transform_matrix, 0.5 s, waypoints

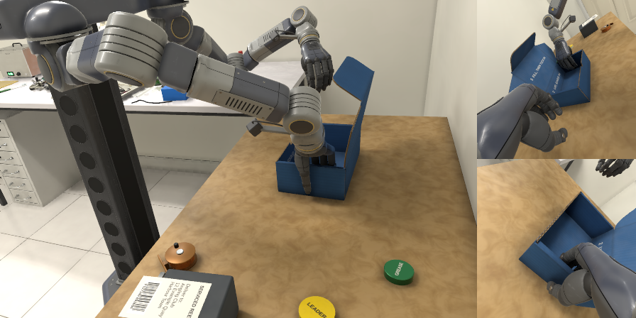R 562 -101 787, 4 -9 -100, -6 99 -9, 8, tips 17 37 124, 22 61 126, 4 60 125, -12 58 122, -27 56 109. L 497 259 896, 11 -24 -97, -42 87 -26, 23, tips 15 -28 124, 21 -66 126, 4 -66 126, -12 -66 121, -28 -68 109. Base. Camera 729 -799 1246, -38 80 -46, 92 37 -12
right matrix: -0.997 -0.063 0.036 0.562 -0.066 0.994 -0.089 -0.101 -0.030 -0.091 -0.995 0.787; gripper: 0.008; thumb: 0.017 0.037 0.124; index: 0.022 0.061 0.126; middle: 0.004 0.060 0.125; ring: -0.012 0.058 0.122; little: -0.027 0.056 0.109
left matrix: -0.901 -0.419 0.111 0.497 -0.433 0.870 -0.236 0.259 0.002 -0.261 -0.965 0.896; gripper: 0.023; thumb: 0.015 -0.028 0.124; index: 0.021 -0.066 0.126; middle: 0.004 -0.066 0.126; ring: -0.012 -0.066 0.121; little: -0.028 -0.068 0.109
base: 0.000 0.000 0.000

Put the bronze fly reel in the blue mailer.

right matrix: -0.997 -0.063 0.036 0.562 -0.066 0.994 -0.089 -0.101 -0.030 -0.092 -0.995 0.787; gripper: 0.066; thumb: 0.015 0.003 0.125; index: 0.022 0.092 0.125; middle: 0.004 0.089 0.126; ring: -0.012 0.091 0.122; little: -0.028 0.090 0.109
left middle: 0.004 -0.065 0.126
